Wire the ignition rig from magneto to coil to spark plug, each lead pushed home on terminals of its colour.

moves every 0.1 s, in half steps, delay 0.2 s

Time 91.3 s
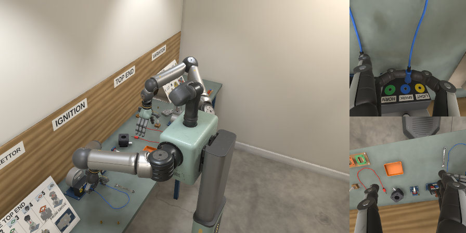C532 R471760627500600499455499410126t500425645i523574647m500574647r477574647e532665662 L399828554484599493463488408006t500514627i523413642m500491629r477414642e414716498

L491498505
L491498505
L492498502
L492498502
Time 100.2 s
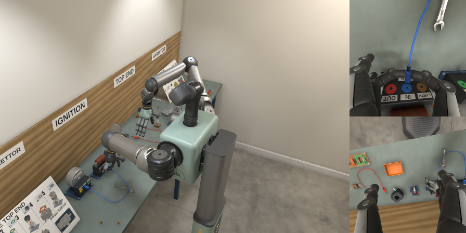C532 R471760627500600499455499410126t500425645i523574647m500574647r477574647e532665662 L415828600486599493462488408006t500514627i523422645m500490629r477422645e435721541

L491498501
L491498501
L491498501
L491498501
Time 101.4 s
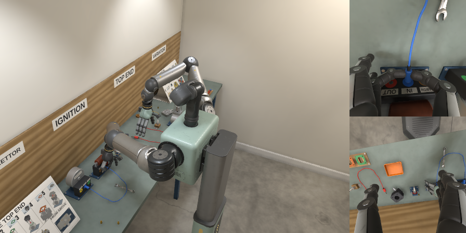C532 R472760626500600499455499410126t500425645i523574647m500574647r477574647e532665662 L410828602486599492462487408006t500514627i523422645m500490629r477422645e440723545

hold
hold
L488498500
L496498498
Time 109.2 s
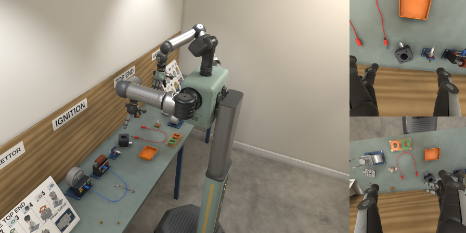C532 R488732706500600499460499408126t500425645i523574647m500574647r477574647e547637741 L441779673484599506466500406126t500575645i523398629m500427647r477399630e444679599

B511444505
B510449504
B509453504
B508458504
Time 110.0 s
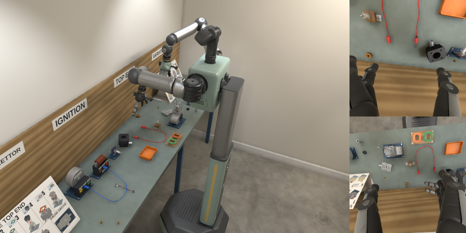C532 R495732747500600499462499407126t500425645i523574647m500574647r477574647e553637785 L449779713484599505469500405126t500575645i523398629m500427647r477399630e454679639

B502488501
B501494501
hold
hold
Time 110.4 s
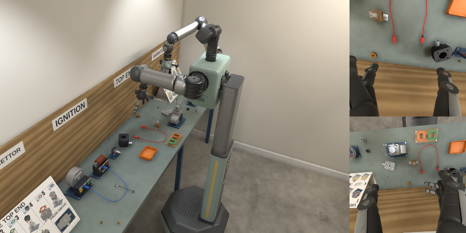C532 R496732754500600499463499407126t500425645i523574647m500574647r477574647e554637793 L450779719484599505469500405126t500575645i523398629m500427647r477399630e456679647

hold
hold
hold
L501506495t500497500m500502500
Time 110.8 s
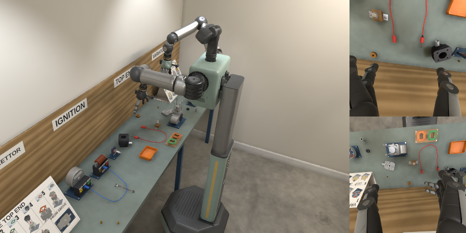C532 R496732753500600499463500407126t500425645i523574647m500574647r477574647e554637794 L450779719484599505469500405126t500575645i523398629m500427647r477399630e456679648

L501512490t500494500m500506500
L499518487t500491500m500509500
L501520486t500490500m500510500
L501522486t500490499m500510499
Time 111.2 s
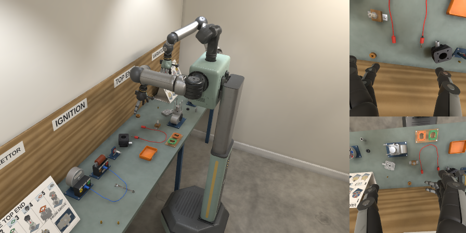C532 R496732754500600499463499407126t500425645i523574647m500574647r477574647e554637794 L450781718484599505469500405123t500571645i523398629m500431647r477399630e456680647

L501522486499498498500t500492499m500510499
L500526484t500493500m500510500
L499528482t500494500m500510500
L499532479502498499500t500493500m500511500
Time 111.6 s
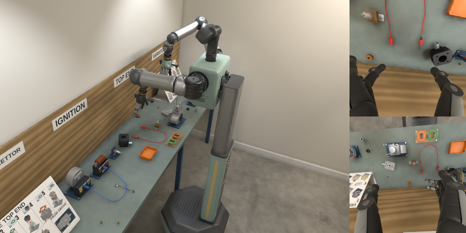C532 R496732753500600499463499407126t500425645i523574647m500574647r477574647e554637794 L450786716485599505470500405099t500560645i523398629m500444647r477399630e455683646

L499532479501498497500t500492500m500512500
L501534478499498498500t500492500m500512500
L498536478499498498500t500492500m500512500
L498538478t500491500m500512500
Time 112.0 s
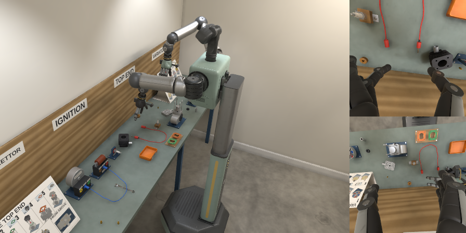C532 R496732753500600499463499407126t500425645i523574647m500574647r477574647e554637794 L449793712486599504471500404079t500553645i523398629m500457647r477399630e455688644

L500538477499498498500t500491500m500512500
L501536478t500491500m500505500
L499534479501498497500t500491500m500505500e500514493
L498532480t500490500
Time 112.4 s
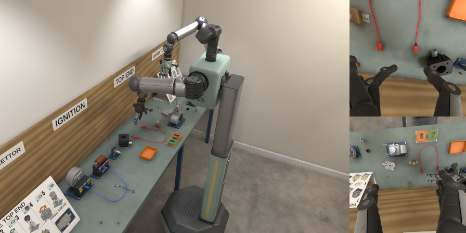C532 R496732753500600499463499407126t500425645i523574647m500574647r477574647e554637794 L449801708487599503472499404056t500544645i523398629m500471647r477399630e455693642

L499532482500498500500t500489500
L501530483499498498500t500499500m500502500
L501528483t500489497i500501502m500518494r500501500
L498524485502498499500t500498500i500500501m500500499r500499499
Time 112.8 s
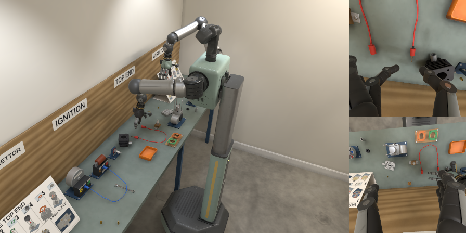C532 R496732753500600499463499407126t500425645i523574647m500574647r477574647e554637794 L449809704488599503474499404042t500534645i523398629m500474647r477399630e455696640

L501526486t500495500m500496501r500498498
L500522488500498500500r500497498
L500520488r500496496
L501520490i500499499r500497497
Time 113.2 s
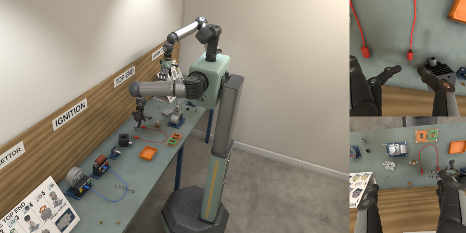C532 R496732753500600499463499407126t500425645i523574647m500574647r477574647e554637794 L449815702489599503475500403035t500529645i523398630m500477646r477401632e455700639

L501518490t500499500
L500516493
L501512495499500498500i500498498
L502508496
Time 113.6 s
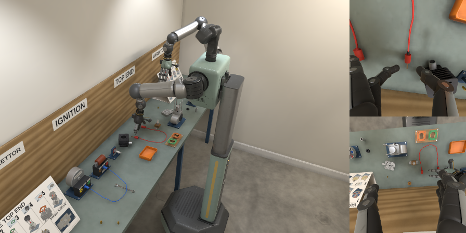C532 R496732753500600499463499407126t500425645i523574647m500574647r477574647e554637794 L448819700489599503475500403036t500528645i523399631m500474647r477397629e456703638

hold
hold
hold
hold
hold
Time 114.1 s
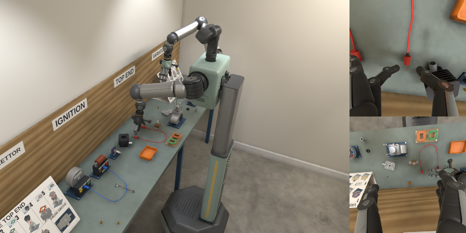C532 R496732753500600499463499407126t500425645i523574647m500574647r477574647e554637794 L448821700490599502475499403036t500528645i523399631m500474647r477397629e457704639

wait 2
L502510499
L502524499503498501500
L503534498
L503538498t500498500i500498498m500502500
L502536499t500495500m500505500
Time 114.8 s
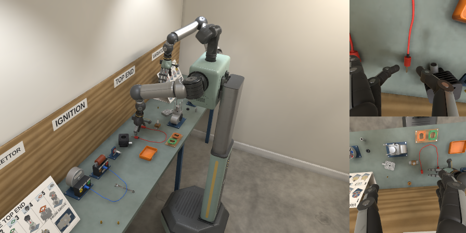C532 R496732753500600499463499407126t500425645i523574647m500574647r477574647e554637794 L448823700490599502476500403036t500528645i523399631m500474647r477397629e457706639

L502530499m500505500
L503522498t500495500i500498498m500505500
L502516496t500495500m500505500e507508512
L501508497t500495500m500505500
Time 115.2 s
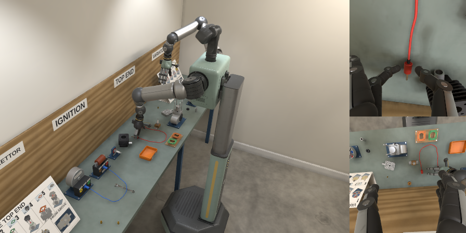C532 R496732753500600499463499407126t500425645i523574647m500574647r477574647e554637794 L448831700490599503476500403029t500524645i523399631m500478647r477397629e460711641

L499502498t500495500m500505500
Lt500495500m500505500
Lt500500501m500505500
Lt500485494i500499499m500524489r500503502
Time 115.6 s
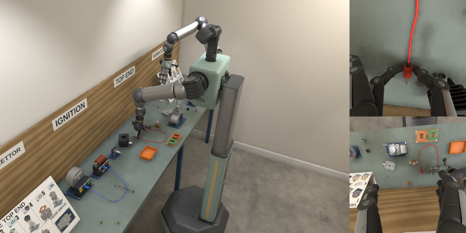C532 R496732753500600499463499407126t500425645i523574647m500574647r477574647e554637794 L448834700490599503476500403019t500519645i523400632m500483647r477397629e461712642

Lt500470483i500502501m500543470r500506505
Lt500459471i500505504m500552452r500506505
L503494498t500460472i500506504m500551454r500506505
L503472501t500460472i500504503r500506505
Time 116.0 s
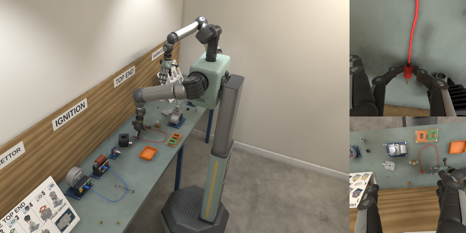C532 R496732753500600499463499407126t500425645i523574647m500574647r477574647e554637794 L448834700490599503476500403014t500518645i523402633m500487646r477400631e461712642

L500446500t500461473i500503502r500507505
L500420504m500552454r500507504
L502404511500502500500r500507504
L504392519i500499499r500507504e481432500
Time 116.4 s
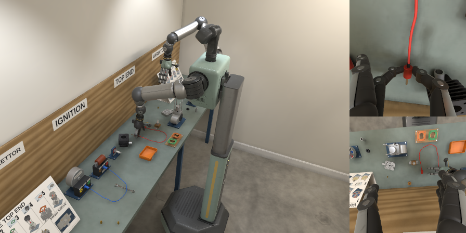C532 R496732754500600499463499407126t500425645i523574647m500574647r477574647e554637794 L449828701490599503476501403012t500516644i523411640m500487645r477407637e459709640

L504384526499504498500r500507504e486430508
L506380534500504500500r500507504e491430512
L508380537500504500500r500507503e496430516
L506378538499506498500e501430525
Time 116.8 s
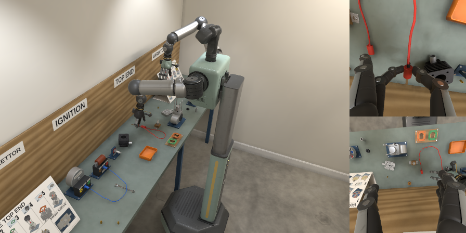C532 R496732753500600499463499407126t500425645i523574647m500574647r477574647e554637794 L449806704490599503474501403012t500516644i523415642m500487645r477416642e454695639

Re496498498 L505382536499506498500e504434523
L505380536500504500500e511414526
L507382535500504500500e521396536
L507380535500504500500e529390534
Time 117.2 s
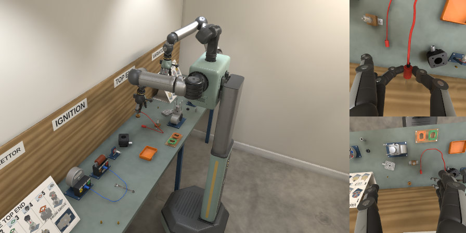C532 R496732754500600499463499407126t500425645i523574647m500574647r477574647e554637794 L450780713490599504470501404012t500516644i523416643m500487645r477423645e454680643

L508378537500504500500e535400531
L508382537500506500500e540412528
L505380536e546414526
L505380532501504497500e547424523
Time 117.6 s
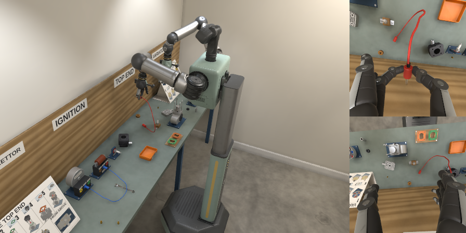C532 R496732753500600499463499407126t500425645i523574647m500574647r477574647e554636794 L451755721490599504468500405012t500516644i523416643m500487645r477423645e459657649

L507380528501504497500e553424522
L506378522500504500500e556428520
L505376516e566426517
L506380510500502500500e565436515
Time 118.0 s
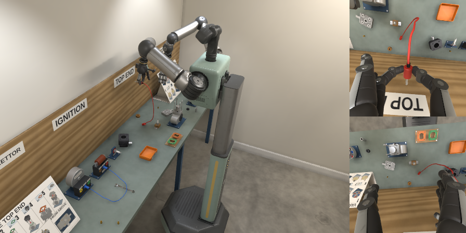C532 R496732753500600499463499407126t500425645i523574647m500574647r477574647e554636794 L452729729491599504464501407012t500516644i523416643m500487645r477423645e470639653

L505390504e558452515
L503404501e556460516
L502414499502500499500e553464515
L501430497
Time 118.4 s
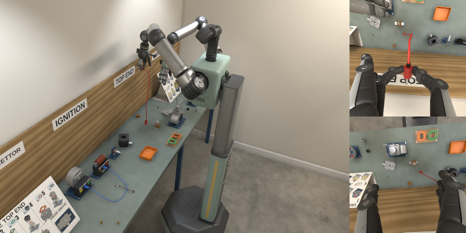C532 R496732753500600499463499407126t500425645i523574647m500574647r477574647e554636794 L452703732490599504463500407012t500516644i523416643m500487645r477423645e483625656

L502446496
L502470496
hold
hold
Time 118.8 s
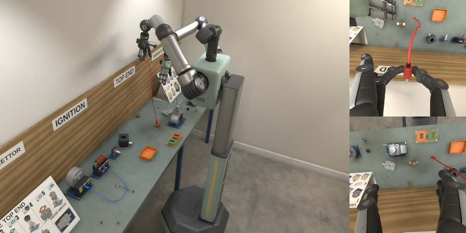C532 R496732753500600499463499407126t500425645i523574647m500574647r477574647e554636794 L452688732490599505463501407012t500516644i523416643m500487645r477423645e492618658

hold
hold
hold
L502500492
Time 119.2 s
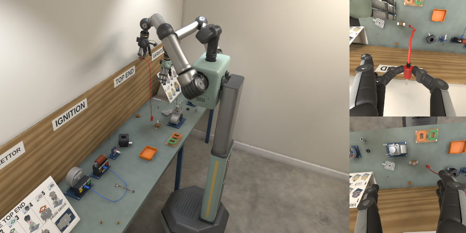C532 R496732754500600499463499407126t500425645i523574647m500574647r477574647e554636794 L452687733490599505463501407012t500516644i523416643m500487645r477423645e493618658

hold
L503500493
hold
hold
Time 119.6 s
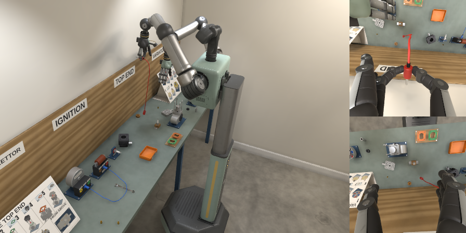C532 R496732753500600499463499407126t500425645i523574647m500574647r477574647e554636794 L452687732490599505463501407012t500516644i523416643m500487645r477423645e492618658

hold
hold
hold
hold
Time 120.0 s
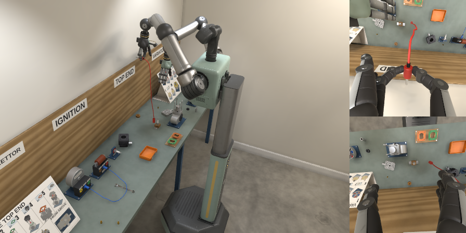C532 R496732753500600499463499407126t500425645i523574647m500574647r477574647e554636794 L452687732490599505463501407012t500516644i523416643m500487645r477423645e492618657

Lm500552455
hold
hold
hold
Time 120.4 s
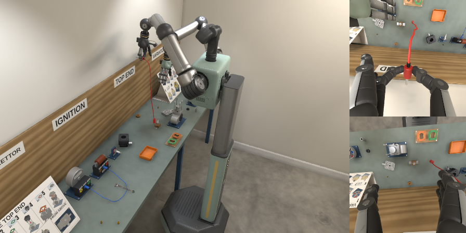C532 R496732753500600499463499407126t500425645i523574647m500574647r477574647e554636794 L452687732490599505463501407012t500516644i523416643m500487645r477423645e492618657

hold
hold
hold
hold
